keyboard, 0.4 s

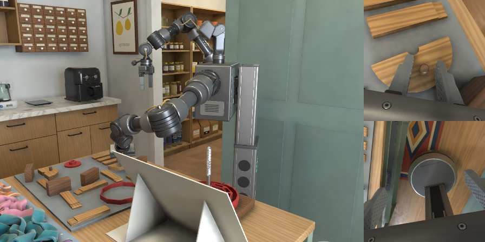R -202 208 1783, 0 100 0, 28 0 96, 110. L -281 516 1406, -12 74 66, 98 0 18, 32. Base. Camera 563, 0 22 97, 100 0 0

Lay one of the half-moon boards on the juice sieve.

L> x32
